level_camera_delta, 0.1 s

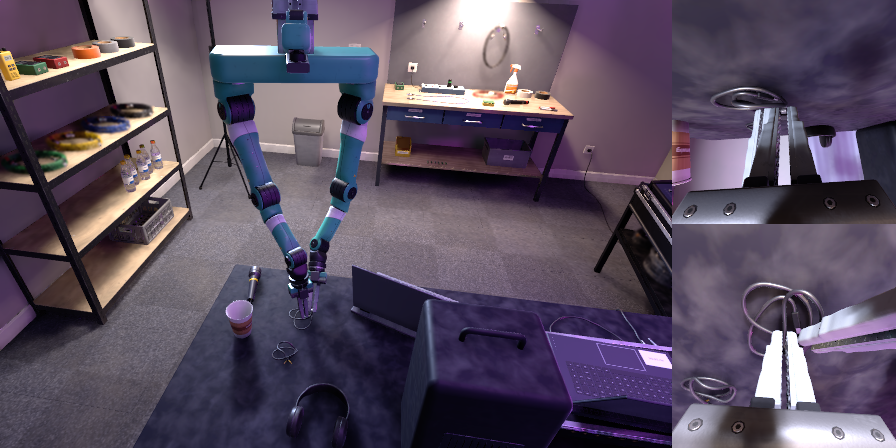R -81 1070 988, 11 99 -13, 91 -5 40, 4. L -54 1065 1010, -8 63 -77, 99 1 -10, 8. Base. Camera 1097, 2 56 83, 100 -3 0

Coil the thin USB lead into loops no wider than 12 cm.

R498502502498482503496 L502499501500500499492 B500500500
